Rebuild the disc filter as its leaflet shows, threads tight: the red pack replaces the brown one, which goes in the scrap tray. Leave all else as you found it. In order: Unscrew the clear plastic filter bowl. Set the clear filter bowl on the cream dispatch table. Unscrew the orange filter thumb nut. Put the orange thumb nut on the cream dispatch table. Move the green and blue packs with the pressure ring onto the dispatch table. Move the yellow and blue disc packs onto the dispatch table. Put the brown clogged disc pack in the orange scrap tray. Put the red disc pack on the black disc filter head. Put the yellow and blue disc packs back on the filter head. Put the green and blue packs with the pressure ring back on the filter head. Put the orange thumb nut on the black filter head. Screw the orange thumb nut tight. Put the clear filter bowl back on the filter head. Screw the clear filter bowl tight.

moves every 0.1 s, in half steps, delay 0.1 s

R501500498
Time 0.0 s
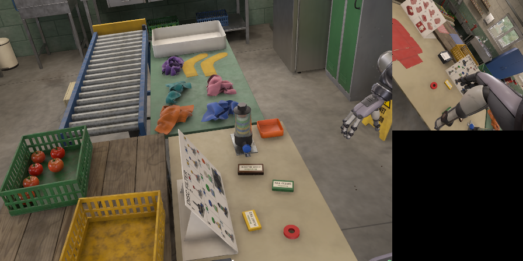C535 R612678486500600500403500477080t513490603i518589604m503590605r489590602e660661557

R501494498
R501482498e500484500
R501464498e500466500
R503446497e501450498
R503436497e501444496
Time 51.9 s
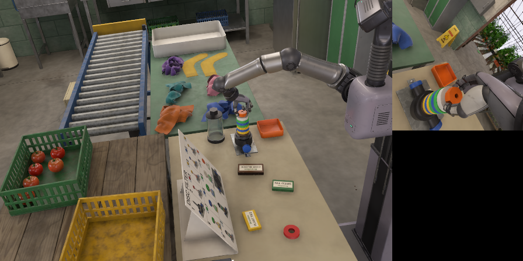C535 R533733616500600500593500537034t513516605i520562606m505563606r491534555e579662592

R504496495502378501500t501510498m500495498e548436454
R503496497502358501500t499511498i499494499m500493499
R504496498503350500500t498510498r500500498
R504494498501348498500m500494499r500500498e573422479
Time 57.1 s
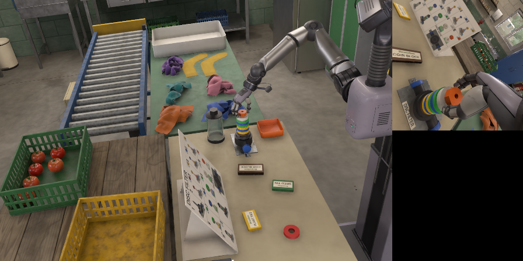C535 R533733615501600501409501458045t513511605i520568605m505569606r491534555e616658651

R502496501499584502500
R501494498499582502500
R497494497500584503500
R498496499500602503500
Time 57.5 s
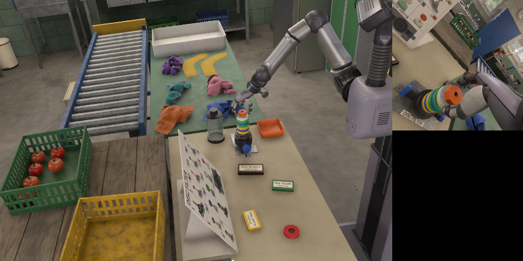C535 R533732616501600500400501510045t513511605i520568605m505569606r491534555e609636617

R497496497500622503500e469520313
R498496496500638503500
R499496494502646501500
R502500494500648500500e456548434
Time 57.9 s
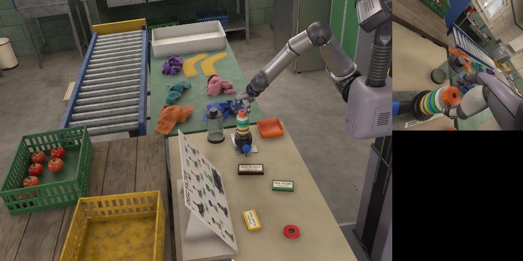C535 R533732616500600500428500570045t513511605i520568605m505569606r491534555e604637587

R502500494500650500500e445550473
R504500495500650500500
R504500498501650498500e428566509
R505500497501650498500
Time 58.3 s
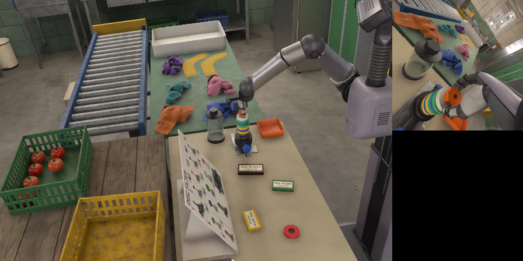C535 R533732616499600499503501600045t513511605i520568605m505569606r491534555e596645578

R504500495501650498500t500503500i500497500m500496500
R504498495501650498500t500505500i500495500m500495500
R503498497500644497500m500495500
R504496498500604497500t499504500i500496500m500496500
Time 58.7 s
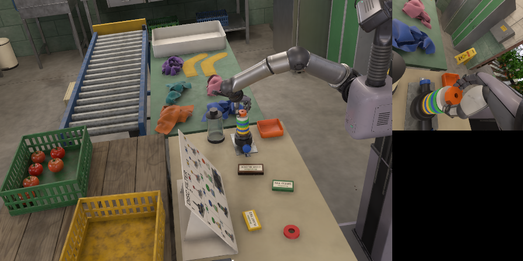C535 R533732616499600500577501564038t513514605i520564605m505565606r491534555e584657582

R504496498498552499500t500505499m500496499
R504496498500480500500t501514497i500494499m500493498r500500498e508488496
R503496497500420500500t503516497m500493498
R503496497502378501500t502515497i499493499m500492498r500500497
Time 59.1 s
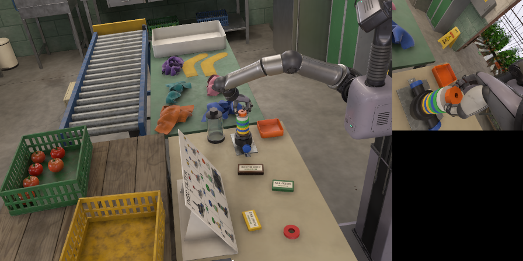C535 R533733616500600499590500544033t512516604i520562605m505562605r491534554e579663588

R503496500502358501500t501513498
R504494501503352500500t500511498i499494499m500493498r500500498e572418471
R503496500503350500500m500494499r500500498
R501496498501350498500t500511498i500496499m500496499r500500498e574422511
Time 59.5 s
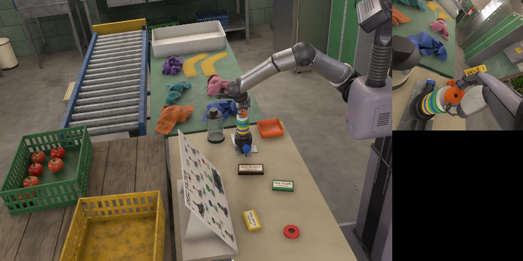C535 R533732616500600500535500594033t513516605i519561605m505561605r491534552e588652580

R501496498500350500500t500511498r500500498
R501496498500350500500t500510498i500498499m500497499r500501498
R501496498500350500500t500509499i500498500m500498500r500501498
R501496498500350500500i500499500
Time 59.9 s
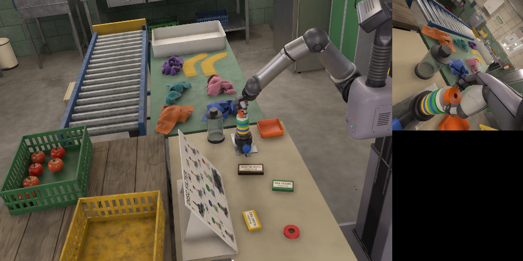C535 R533732616500600500454500589033t513515605i520561605m505561605r491534549e599641582

R504496498499354502500i500498500m500498499r500501499
R504498498499370502500t499509499
R503498500499390502500t498507499
R501498498499406502500t498505499e547528728
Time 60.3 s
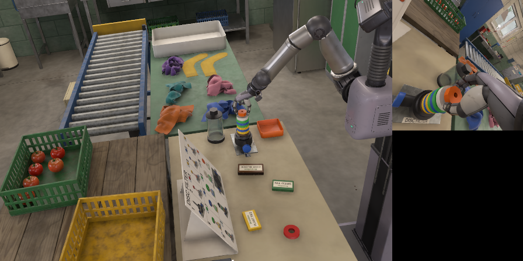C535 R533732616501600500405501530033t514516605i520562605m505562605r491535548e605635596

R500498500499412502500t498504499r500500501e557572751
R500498500500412503500r500500502
R501498498500410503500t499507499e552654716
R501498496500404500500t499508498i499496499m500496499r501500500
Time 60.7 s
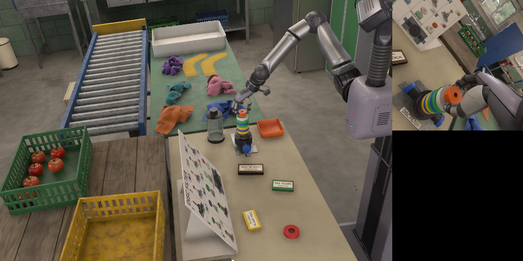C535 R533732616500600500402500481033t513516604i520562605m505562605r491535549e613642634

R501498496500392500500t499509498r500500498
R501498498499378502500r500501498
R502498501499364502500t501511498
R503496503496356502500t501512498i500496499m501496499
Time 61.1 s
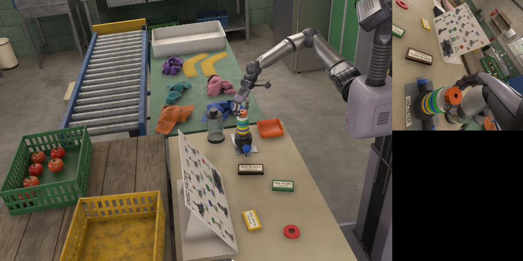C535 R533732616501600501429502429033t512516604i519561605m505561605r491536548e615668657

R503496500496352502500i500495499r500500499
R501496498496348502500i500493499m500494498
R501496496496348502500t500509498
R502496494497348500500
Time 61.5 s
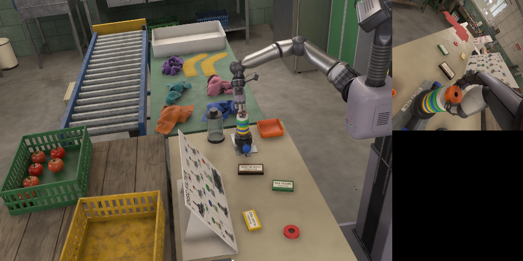C535 R533732616500600501502501400032t513518604i520563605m505563605r491536547e603675652

R502498494497348500500
R504496495500354500500t500507499i499494499m500494499
R504496495498388499500t500503500i500498500m500498500
R503496497501432498500t501500500i500501500m500501500
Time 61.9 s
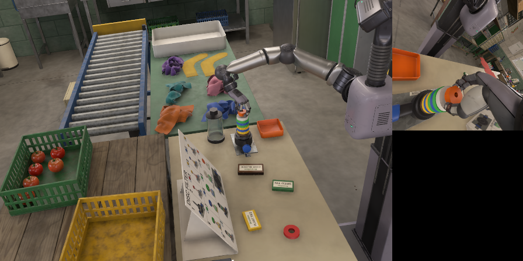C535 R533732616499600500568501427032t513517604i520562605m505562605r491536547e587676638

R504496498501468498500t500499500i500503500m500503500
Rt500498500i500504500m500504500
Rt499497500i500505500m500505500
R503498497500498500500i500503500m500503500
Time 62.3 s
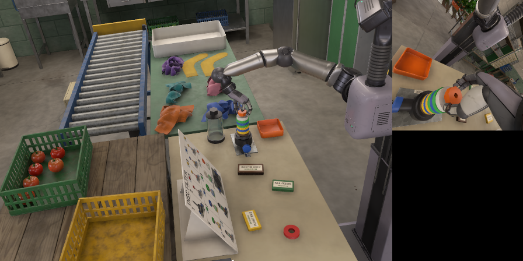C535 R533732616500600500587500450037t513515604i520565605m505565605r491536547e583677632

Rt500497500i500501500
Rr500499504
R501498498500504500500t500498500r500498505
R501500498500540500500r500498506
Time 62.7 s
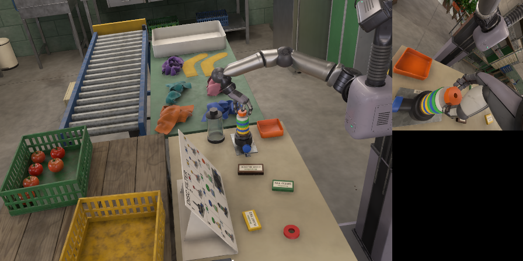C535 R533732616500600500587500451043t513512604i520568605m505568605r491535549e583677632

R501500498500582500500r500499505
R503498500500616500500e562496579
R503496500500632500500r500500502
R504496498499638502500m501500500
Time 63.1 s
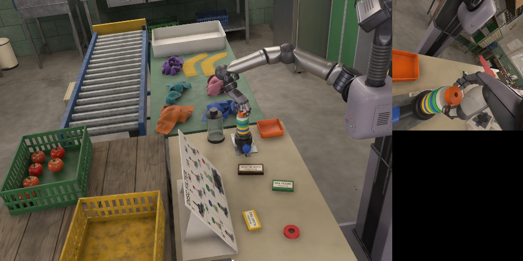C535 R533732616500600501558501419044t513511604i520568605m505568605r491534555e587676638

R503496497497640500500
R504498495497642500500
R501498496497642500500
R501498493497640500500e593492547
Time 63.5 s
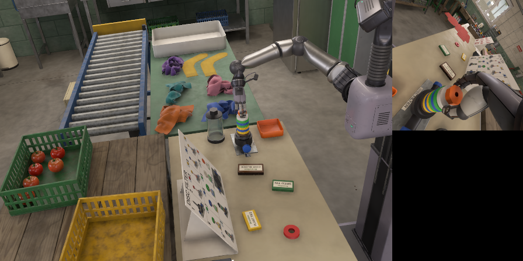C535 R533732617500600502484502401044t513511604i520568605m506568605r491534555e603674652

R499496492496636502500
R500496490496628502500
R499494492497620503500
R501494496497610503500e503348404
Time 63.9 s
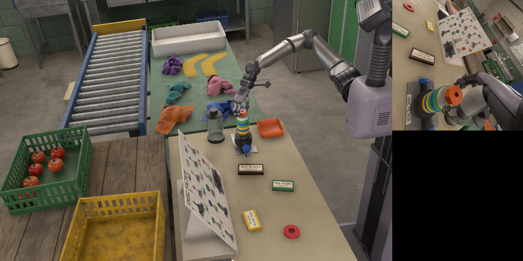C535 R533732616501600502421502438044t513511604i520568605m506568605r491534555e615670657

R503494500497600503500
R502494501497590503500e465350320
R502496501497584503500
R501496498499586502500
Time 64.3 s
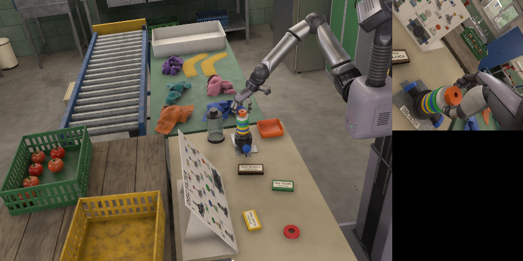C535 R533732616500600501401500488044t513511604i520568605m506568605r491534555e614645638

R500496497499592502500
R498496496499600502500
R497496497500612503500
R498498499500626503500e470522394
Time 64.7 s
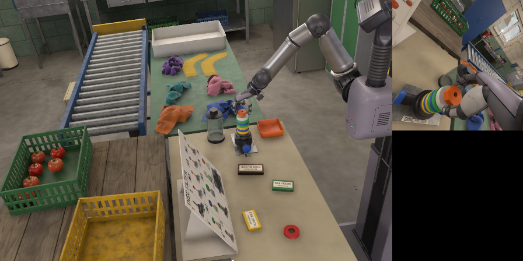C535 R533732616501600500408501539044t513511604i520568605m506568605r491534555e606634601

R500498497502634501500
R501498496500638500500e457536455
R504500495500640500500
R504500495500640500500e441554481
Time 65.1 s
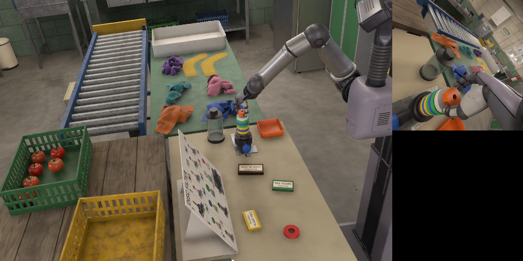C535 R533732616500600500449500586044t513511604i520568605m506568605r491534555e601638586

R505500494500640500500
R504500495498640499500
R504500495498640499500
R504500495498640499500
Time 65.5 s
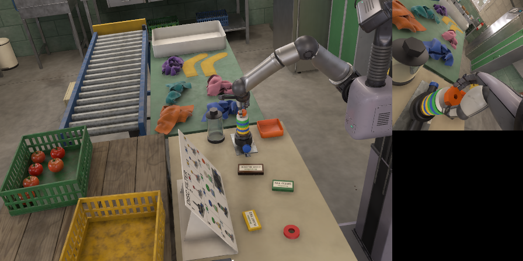C535 R533732616499600500525500597044t513511604i520568605m506568605r491534555e591648583

R504498495500640497500
R503498497500640497500t500504500i500497500m500496500
R504498498500640497500t500505500i500495500m500495500
R503498500498634499500t500505500i500495500m500495500
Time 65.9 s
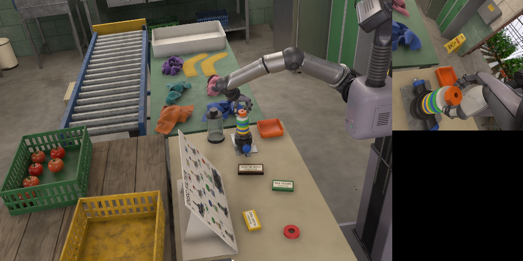C535 R533732616499600500591501542041t513512604i520566605m506566605r491534555e581660589

R503496500498596499500t500501500i499500500m500499500
R501496498500548500500t500507499i499498500m499497499
R503496497500478500500t501517497i499493499m499492498r500500498
R504496495500418500500t502524493i499489497m499489496
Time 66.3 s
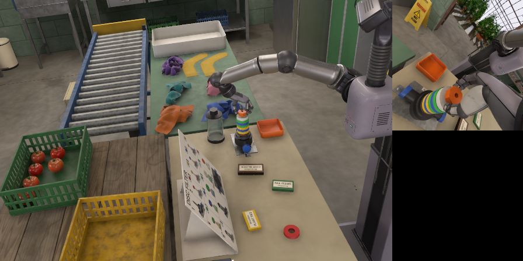C535 R533732616500600500600500494034t513517604i519563605m505563605r491534555e577666597

R504496495500378500500t501519495i499491498m500490497r500500497e528452440
R504496495503358500500i499490498m500489497
R504494498503350500500t499515496i500491499m500491498r500500498
R504494498503348500500t498513497i500493499m500492498r500500498e564422446
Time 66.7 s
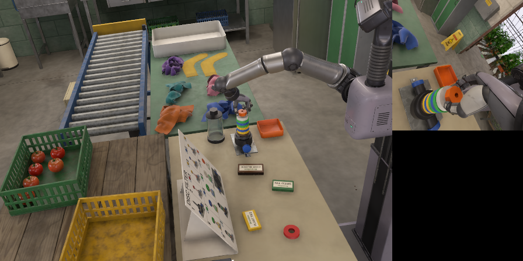C535 R533732616499600499584501554031t514518604i520561605m505562605r491534552e580660589

R504496498501348498500t498511498i500495500m501494499r500500498
R504496498501346498500t498509498i499497499m501495499r500500498
R504496498503348500500t499508499i499498500m500496500r500501498
R504496498503348500500t499507499i500499500m500497500e574432511
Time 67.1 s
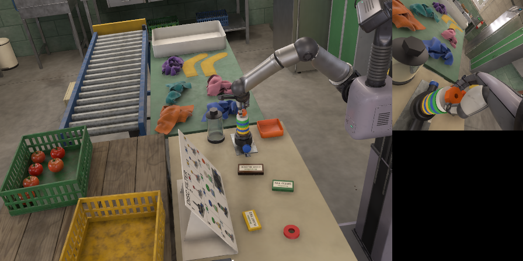C535 R533732616500600499516501599032t513516604i520560605m505561605r491534550e591648582

R504496498503348500500t499506499m500498499r500501499
R504498498500348500500t499506499m500499499r500501500
R504498498500350500500t498505499i499500500r500500501
R504498498500352500500t498506499r500500502
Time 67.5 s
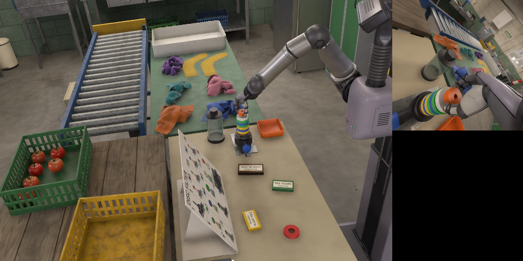C535 R533732616500600500438500578033t513515605i520560605m505561605r491535549e602638585

R506498499500368500500t498508499
R504498501500386500500t498510499i500498500m500498500r500501500
R504498501499402502500t498510498i500497499m500497499r500500499e550532738
R502498501499410502500t498508498r500500498e558578760
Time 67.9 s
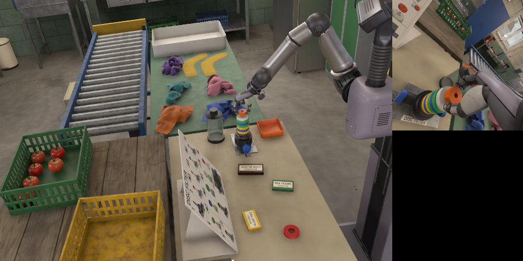C535 R533732615501600500402501518033t513517605i520562606m505562605r491536550e607634604

R499500502499410502500t497506499e558622750
R500498500500408500500
R500498500500402500500t498509498m500495499
R500498500500390500500t499510498r500501499
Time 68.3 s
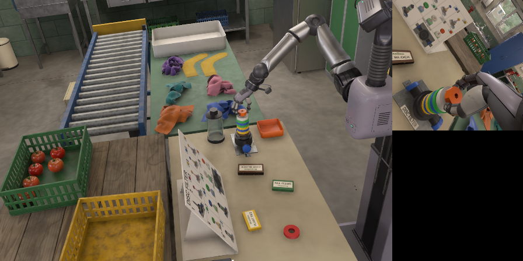C535 R533732615500600501405501468033t512516604i520561605m505562605r491535548e615648643

R500498503497376500500i500497500
R502498504497364500500
R500498503496356499500t499514497i500496499m500495499
R499498502496352499500t500523494i499490498m500490497r500500501
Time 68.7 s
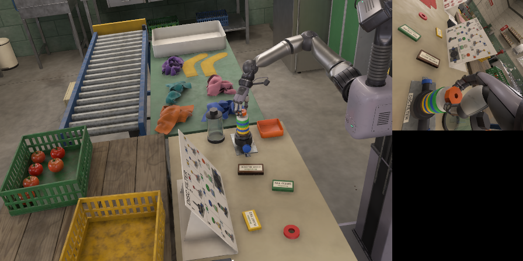C535 R533732616501600502438502422032t513516604i520561605m505562605r491536547e614672657

R498498499494350501500t501529490i498486496m500485495
R500498497493348499500r500499500
R500498497496348499500t501527491i498485497m499484495r500500499
R499498494497348497500t501526491
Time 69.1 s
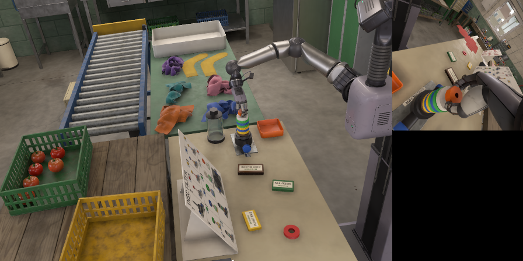C535 R533731616499600502525502403030t512519604i520561605m506563605r491536548e599674649

R499498494498358496500t501525492i498486497m499485495
R499498494498396496500t501522493i498488497m500486496
Rt501520494i498489497m500488496
Rt501518495i499490498m500489497
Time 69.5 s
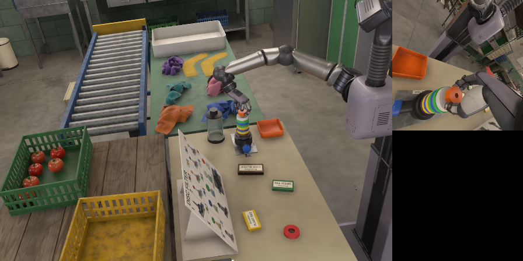C535 R533731616499600500582501443030t512519604i520561605m505562605r491536547e585676634

Rt500517496i499491498m500490497
hold
Rt500517496i498492498
R503496497
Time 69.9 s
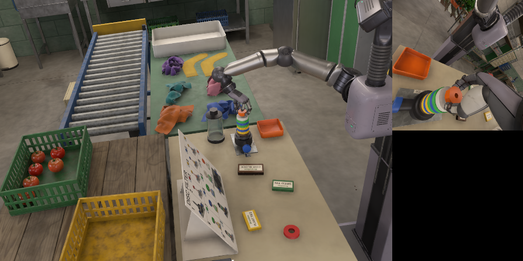C535 R533731616500600500586500448031t512518604i520561605m506562605r491536547e583677632

R503486497500506500500
R501474496500514500500t501520495i499491498
R502456491500524500500i499490498m500489497
R501444486501532498500t501521494
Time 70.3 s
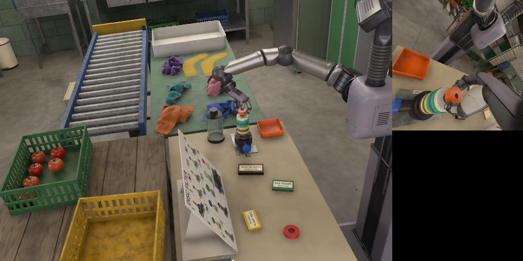C535 R533729616499600500584500445031t512518604i520561605m505562605r491536547e584676633

R502452478501540498500
R503468471500548500500
R503486458500562500500
R503496446498576499500t502519495i498491498
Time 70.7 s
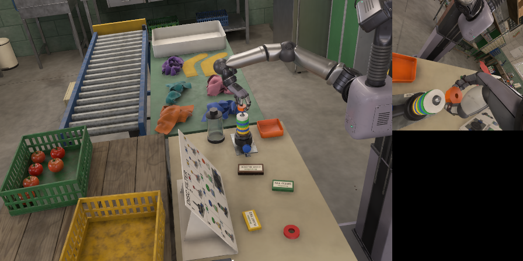C535 R533723612499600500569501428030t512518604i520560605m506562605r491536547e586672635

R500504423498594499500
R501510400498608499500
R500520379498620499500e551474536
R501532368497622500500
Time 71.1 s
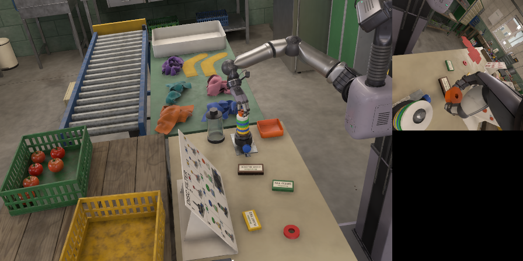C535 R533724600500600501524501403031t512518604i520561605m506562605r491536547e593669641

R501544368497612500500
R502556370496598502500
R501572375497578503500
R500586376499562502500t503519495
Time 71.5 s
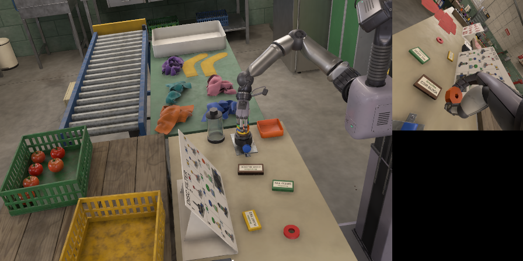C535 R533731579501600501464501407031t512518604i520561605m506562605r491536547e597662641

R498594378499550502500
R500598379499544502500
R500600379499540502500
R500600379502538501500
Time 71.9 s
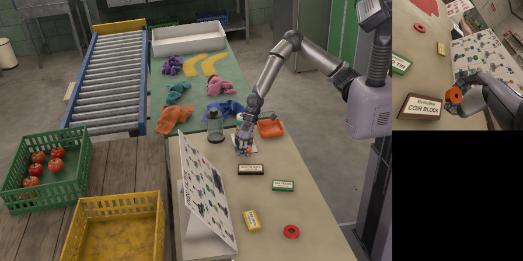C535 R532746560501600500439500421031t513518604i520561605m506562605r491536547e589655621

R500594385502536501500
R501586393500534503500
R503566417500530503500
R502546443500524503500
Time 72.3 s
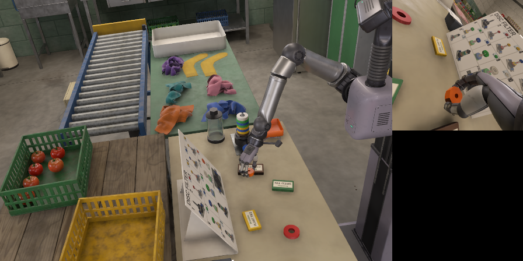C535 R532759544501600500426501433031t513518604i520561605m506562605r491536547e582657591

R503534461499516502500
R501528473
R502530478
R501530483t502515497i499493499m500492498
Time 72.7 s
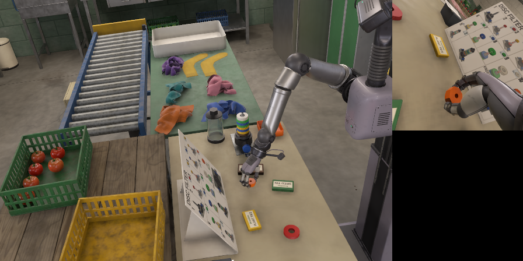C535 R533767536500600499419500442031t513518604i520561605m506562605r491536547e583661577

R502530488t501505499i500498499m500497499
R501526493t500499500i500501500m500501500
R500518497t499498500i500502500m500502500
R501512498t500497500i500503500m500503500
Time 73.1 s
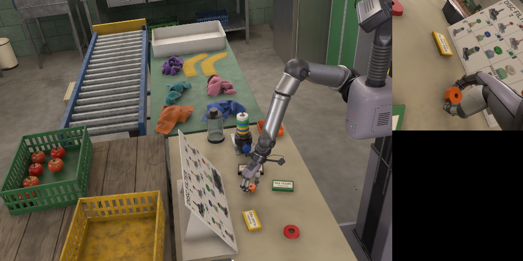C535 R533771534500600499419500442033t513516604i520562605m506563606r491536547e582665574

R502508501t500496500i500504500m500504500
R503506500t500489500i500511500m500511500r500499504
Rt500484500i500516500m500515500
R501504498m500515500r500499504
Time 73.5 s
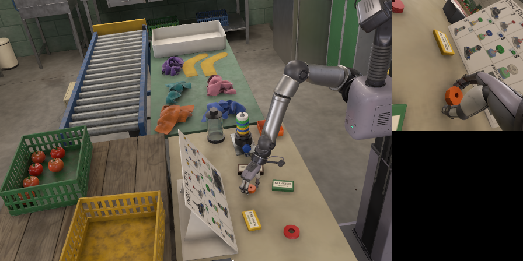C535 R533773534500600499419499442049t513508605i520570606m506570605r491535549e581667573

Rm499512499r500499504
Rm499509499r500499504
R500502500r500499503
hold
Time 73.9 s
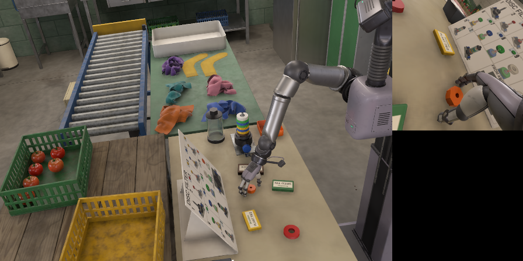C535 R533774534500600499419499442071t513498604i520580605m505584605r492534554e581667573

R502500501t500499500i500501500m500502500r500500501
R502490501500502500500
R502478501498504499500t499499500m500500501
R501454506496506499500m500497501
R502434514494508498500m500496500
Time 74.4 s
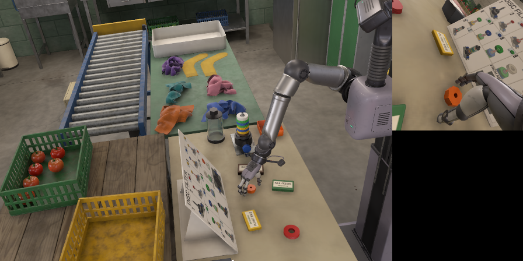C535 R532773534500600499418500442074t513497604i520581605m505586605r491534555e582666573

R502424535490512497500
R502424558487516494500
R502424587482520493500
R503422608482522493500
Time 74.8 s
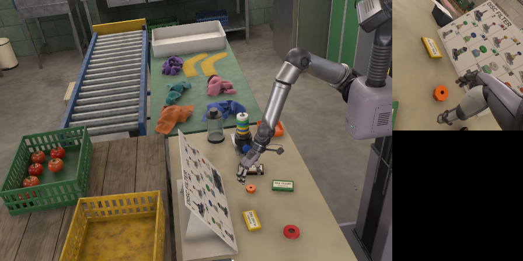C535 R532760540502600493414498449072t512497604i520581605m505582605r491534555e584657581

R504418619481524492500
R506416623481524492500
R506416623481524492500
R506418626482522493500
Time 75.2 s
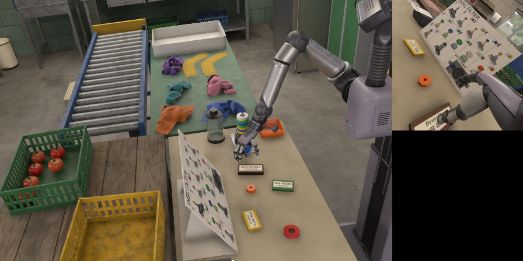C535 R532747559504598482408497461072t512497604i520581605m505582605r491534555e588649602

R506418626481522492500
R508420624481522492500
R506424626479524491500
R506430626481526492500
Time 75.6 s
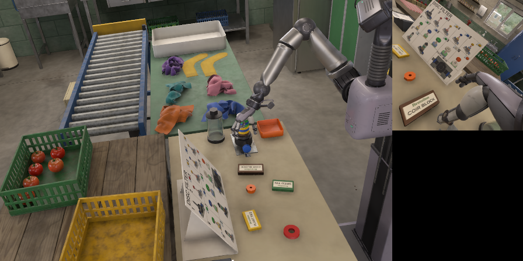C535 R533734579505596471404497473072t512497604i520581605m505582605r491534555e600645625

R505444627482522493500
R504462629487518494500
R505482625490514497500
R504502616493512497500
